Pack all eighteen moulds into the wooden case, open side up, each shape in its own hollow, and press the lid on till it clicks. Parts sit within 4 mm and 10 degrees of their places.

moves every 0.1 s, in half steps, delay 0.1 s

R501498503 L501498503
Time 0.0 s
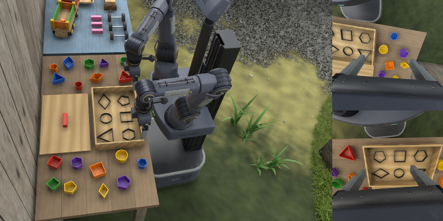C552 R498805521500600500526500404110e531729591 L512787441500600500526500404110e585733468

R502494501 L501494503
R502486501e500486500 L502484501e500486500
R502472501e500470500 L502470501e502470501
R501458503e500460500 L502458501e500460500
R501448503e501458503 L501448503e500458500
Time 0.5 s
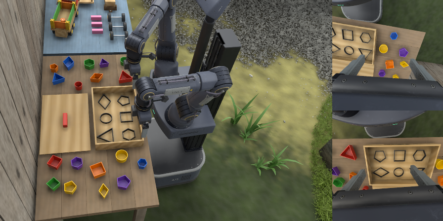C552 R498799522500600500526500404110e531724591 L512781441500600500526500404110e585728468

R502448501e501458503 L501448503e500458500
R502456501e500458500 L503456504e500460500
R501462503e500460500 L504460502e500460500
R501460503e500460500 L502458501e500460500
R503458504e500458500 L501458503e500460500
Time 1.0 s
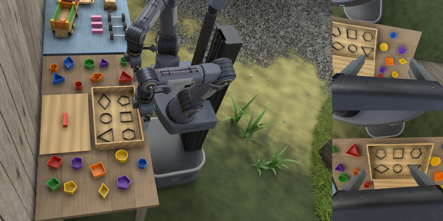C552 R498788521500600500526500404110e531715591 L512770441500600500526500404110e585719468

R503460504e500458500 L501460503e500458500
R501460503e500458500 L501458503e500458500
R502456501e500458500 L501456503e500458500
R502458501e500458500 L502458501e500458500
R502460501e500458500 L504460502e502458501
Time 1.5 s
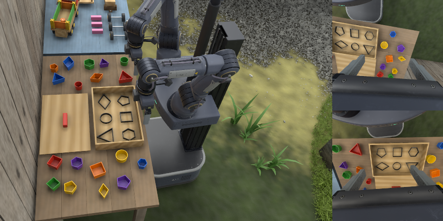C552 R499776521500600500526500404110e531704591 L512759441500600500526500404110e585708468

R501468503e499460497 L503468504e502460501
R501478503e499468497 L501478503e502468501
hold
hold
hold
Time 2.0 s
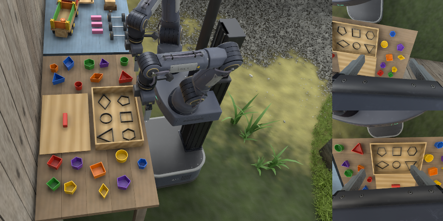C552 R498771521500600500526500404110e530695591 L512753441500600500526500404110e585699468

hold
hold
B501503499
B506512494
B514526487
B520538481
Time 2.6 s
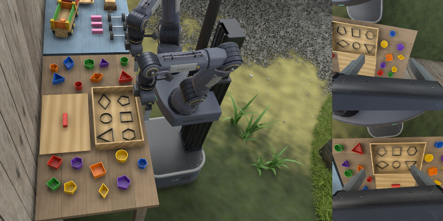C552 R498771521500600500526500403110e530695589 L511753440500600500526500403110e585699466

B521541480
B518535483
B512523488
hold
hold
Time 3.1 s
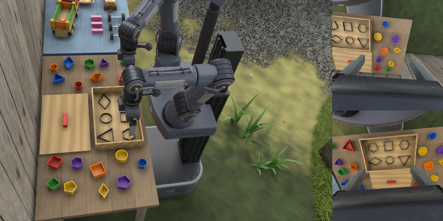C552 R492771504500600501520501402110e529695572 L500754422500600501520501402110e575699445

hold
hold
hold
hold
hold
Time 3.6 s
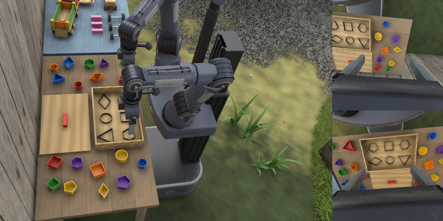C552 R492771505500600500520500402110e529695572 L500753423500600500520500402110e575699445

hold
R500520524500498500483 L511520481
R497542547 L520542459
R497558567499496502500 L526558441
R496566578499494502500 L530568432
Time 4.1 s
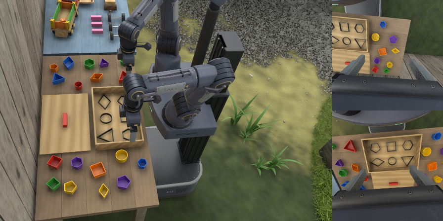C552 R491777511500600500521500402099e529695575 L502759417500600500519500402110e575699446

R494572582500494500500 L532574429
R495572580500496500500 L530576428
R495574580500496500500 L530576428
R495574580500494500500 L532576429
R495572580500494500500 L531574431
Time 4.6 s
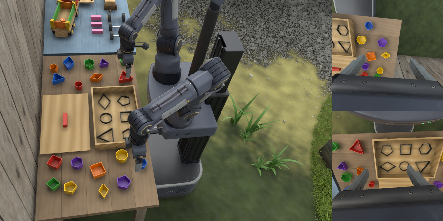C552 R489799534500600500526500404093e530696586 L511782396500600501520501402110e568699443

R496572578500496500500 L530576432
R495574580500496500500 L528578432
R495572575502494501500 L527576435
R495574575502494501500 L527576440
R495576575 L523576447
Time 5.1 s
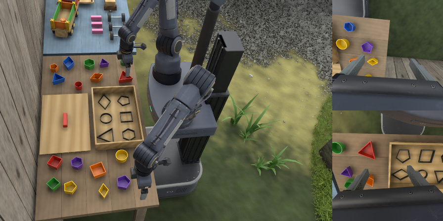C552 R488817553500600500531500405093e526697585 L517801379500600501519501402110e557702436

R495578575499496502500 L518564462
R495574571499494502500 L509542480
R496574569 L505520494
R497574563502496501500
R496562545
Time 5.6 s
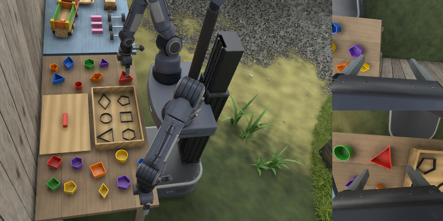C552 R486838572500600499534499406093e507702581 L520814371500600500520500402110e549708427

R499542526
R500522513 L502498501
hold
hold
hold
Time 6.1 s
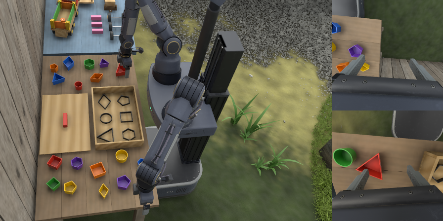C552 R486846577500600500535500406093e494710580 L520814372500600500520500402110e549708427

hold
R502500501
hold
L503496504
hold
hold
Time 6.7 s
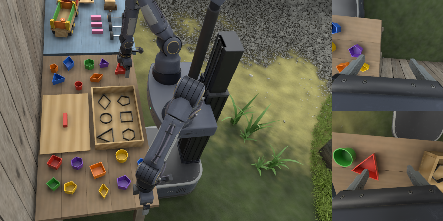C552 R486846577500600500535500406093e494710580 L520814372500600500520500402110e549708427

hold
R490496522498500499491
R480492546
R474492563500498500500
R473496567
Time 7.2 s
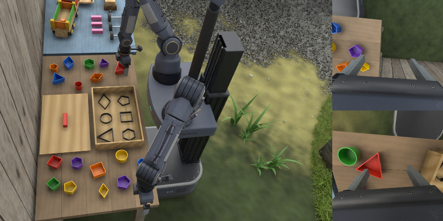C552 R484846581500600499535499406090e496710586 L520814372500600500520500402110e549708427

R477502553
R485508537
R494506517
hold
hold
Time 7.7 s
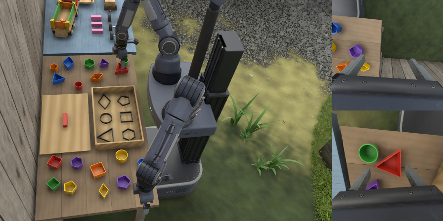C552 R479846593500600500536500407084e497712596 L520813372500600500520500402110e549708427

hold
hold
hold
R504498502
hold
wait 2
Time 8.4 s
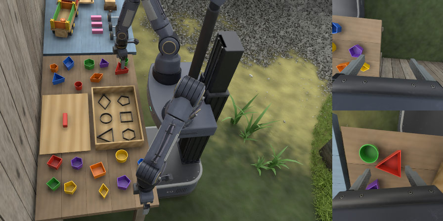C552 R479846593500600500536500407084e498711596 L521813372500600500520500402110e549708427

R502520501
R500540500
R500542500
R502532501
R502520501
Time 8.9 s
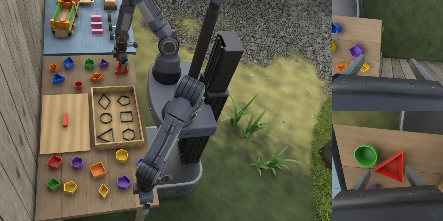C552 R479853593500600500536500407084e490717595 L520813372500600500520500402110e549708427

R502510501
R502504501
hold
hold
R502498501499500502487
hold
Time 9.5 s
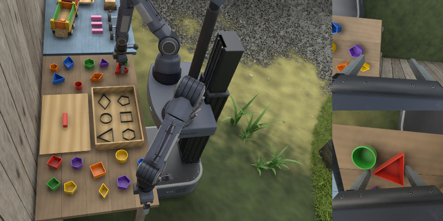C552 R479856593500600500536500407084e487719595 L521813372500600500520500402110e549708428

hold
hold
R501496498
R502470492
R501444480500504500500
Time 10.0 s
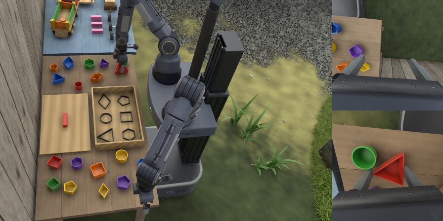C552 R479855593500600500536500407074e488719595 L520813372500600500520500402110e549708427

R502438450500508500500
R500442420500514500500
R498454402500516500500
R498468397500518500500
R500476394498518499500
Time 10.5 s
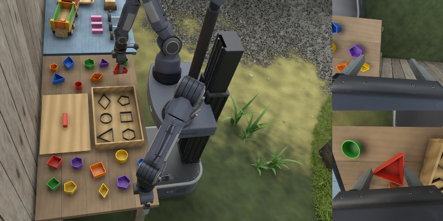C552 R478841577499600500528500404074e499707584 L521813372500600500520500402110e549708428

R500482394498518499500
R499488391498518499500
R498490393500516500500
R499492391500518500500
R498496393497518501500
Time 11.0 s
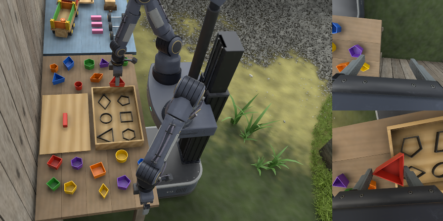C552 R478837548500600501511501401074e502705562 L520813372500600500520500402110e549708428

R498500393497518501500
R499500391498518499500
R499502391498518499500
R498504393499518502500
R498508393499518502500
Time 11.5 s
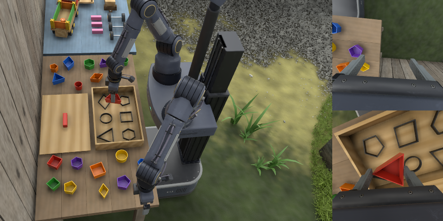C552 R477837518500600500493500400074e504709542 L521814372500600500520500402110e549707428

R498510393498518499500
R498514393498518499500
R499518395499518502500
R500524402499516502500
R499528413498514499500
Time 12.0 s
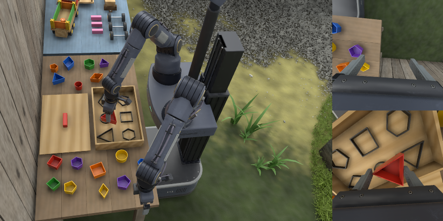C552 R476840488500600500476500403074e508718521 L521814372500600500520500402110e549707428

R499530437498510499500
R500530462497506501500
R501518485
hold
R501498503500500500500
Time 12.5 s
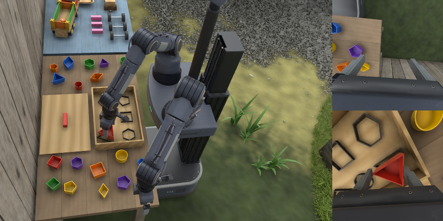C552 R476848473500600500468500405074e509728511 L521814372500600500520500402110e549707428

R501498503
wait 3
R501498503
hold
hold
R501510503
R501520503
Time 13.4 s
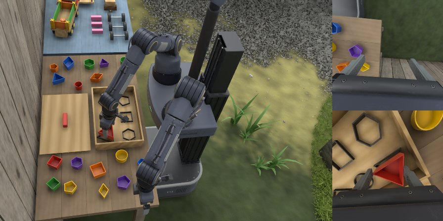C552 R476848473500600500468500405074e509728511 L521814372500600500520500402110e549707428

R501522503
R501516503
R501512503
R501506503500500500510
R501502503500500500509
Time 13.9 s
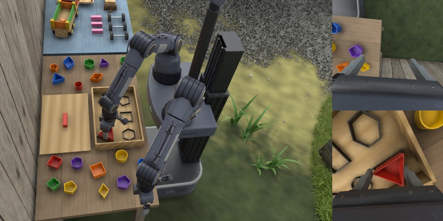C552 R476853473500600500468500405074e507732509 L521814372500600500520500402110e549707428

hold
hold
hold
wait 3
R501476503
R498456508499500502494
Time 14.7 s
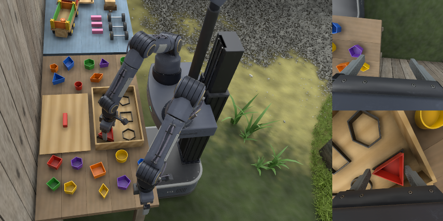C552 R476853473500600500468500405083e507732509 L521814372500600500520500402110e549707428

R490458535
R480470566
R469480587
R466486599
R464488603
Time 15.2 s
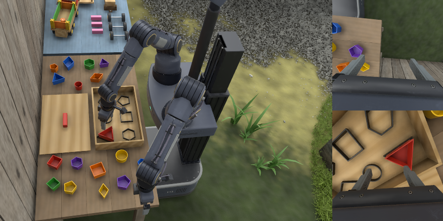C552 R471845485499600499468499405077e505723518 L521814372500600500520500402110e549707428

R465490601
R467494602
R466494603
R465494601
R464496603500502500500
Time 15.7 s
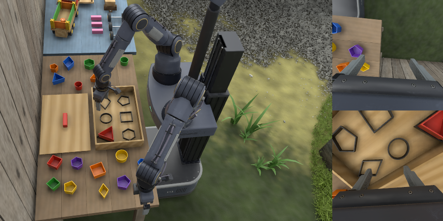C552 R462843513499600499468499405077e496717535 L521814372500600500520500402110e549707428

R466498603
R466498603
R465498601
R465498601
R465498601
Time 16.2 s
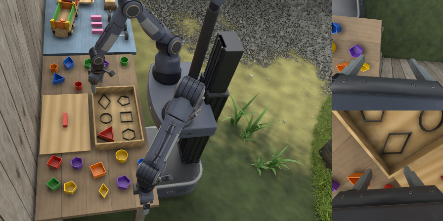C552 R452842540500600499468499405077e489715554 L521813372500600500520500402110e549707428

R466500599
R465502601
R465502601
R465502601
R466504599
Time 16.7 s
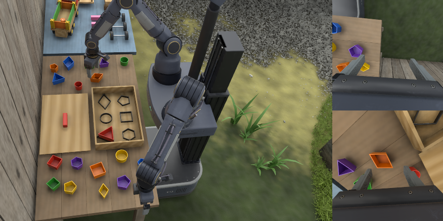C552 R441842570500600499468499405077e483718575 L521813372500600500520500402110e549708427

R467508597
R471510588
R479512567
R485514546
R493508523
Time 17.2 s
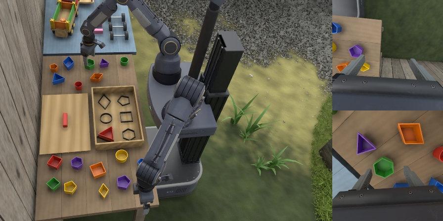C552 R434845592500600499468499405077e480724586 L520813372500600500520500402110e549707428

R498502508
hold
hold
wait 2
R503500499
hold
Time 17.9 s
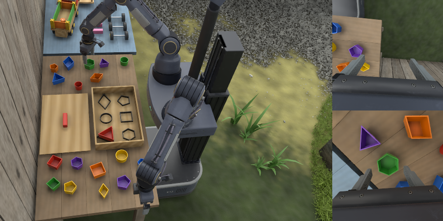C552 R433846594499600499468499405077e479724587 L521813372500600500520500402110e549707428

hold
hold
R503520499
R501538498
R500540500
R502532501
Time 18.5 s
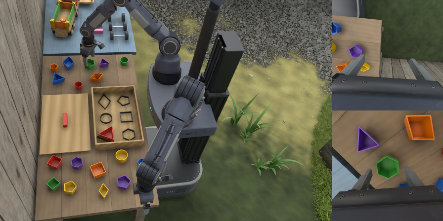C552 R433850593500600499468499405077e477727587 L521813372500600500520500402110e549708428

R502522501
R502512501
hold
hold
R502498501500500500478
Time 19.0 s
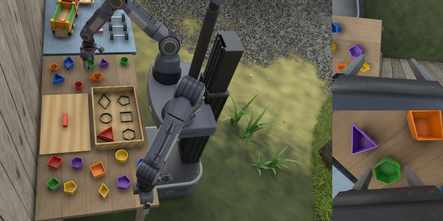C552 R433856593500600499468499405077e475731587 L521813372500600500520500402110e549707428

hold
hold
hold
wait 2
R502494501
R506470492
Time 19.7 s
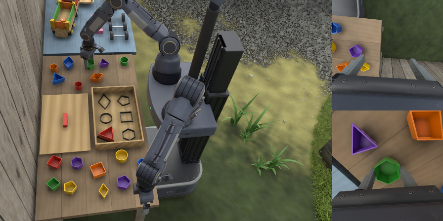C552 R433856593500600499468499405058e475731587 L521813372500600500520500402110e549707428

R514446480
R530438452
R544446426
R553458412
R555470409
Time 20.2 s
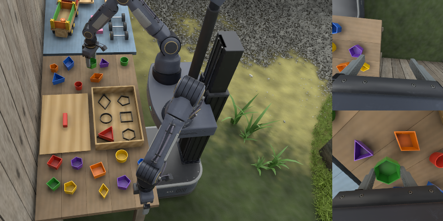C552 R439844583499600500468499405058e482720581 L521813372500600500520500402110e549707428

R556480407
R557484403
R558488406
R557490403
R556494405
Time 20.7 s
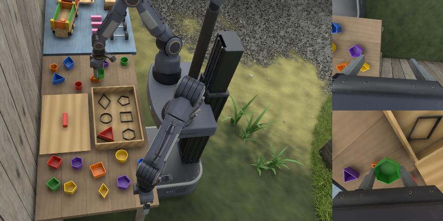C552 R453838558499600500468500405058e491711566 L521813372500600500520500402110e549707428

R556498407
R558500406
R557500408
R559502404
R557502403
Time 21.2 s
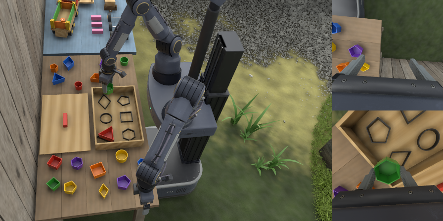C552 R468838532499600500467500405058e500709548 L521814372500600500520500402110e549707428

R556504405
R556506407
R556508405
R556510407
R557512408
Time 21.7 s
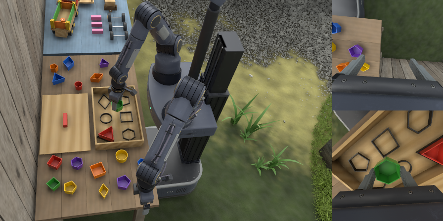C552 R484840505499600500467500405058e511711530 L521814372500600500520500402110e549707428

R556516405
R555520409
R550522418
R538524439
R524524463
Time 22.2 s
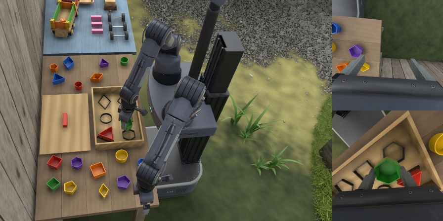C552 R499845479500600500468500405058e524721511 L521814372500600500520500402110e549707428

R510514485 L501498503
R504504495500498500500
hold
R501498503500500500500
hold
